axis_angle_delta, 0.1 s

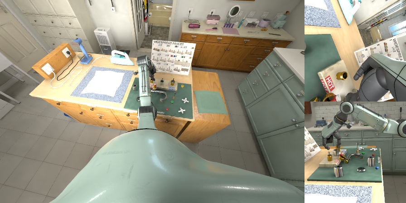R 773 -147 127, -14 -41 -90, 99 -8 -12, 24, tips 19 26 149, 20 86 150, 8 53 90, -13 48 80. Camera 100 -13 762, 55 -10 -83, -18 -98 0

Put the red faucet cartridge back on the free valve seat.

position: -0.8 0.0 0.0; rotation: -0.44 -0.04 0.90 8.9; gripper: 0.7; thumb: 0.1 0.8 -0.2; index: 0.1 -0.9 -0.2; middle: 0.0 0.0 -0.2; ring: 0.0 0.0 -0.2
